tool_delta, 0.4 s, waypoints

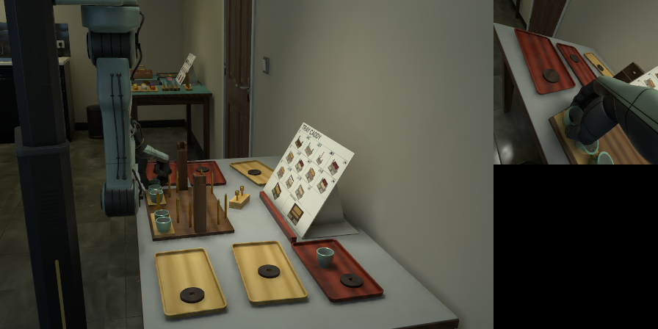R -329 596 1609, 0 100 0, 70 0 72, 36, tips 19 29 148, 31 84 150, 8 85 150, -13 51 67. Base. Camera 648, 1 31 95, 100 -2 0

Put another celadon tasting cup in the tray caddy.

R500500502500500500502t500499500i500501500m500501500r500500500 B500500500
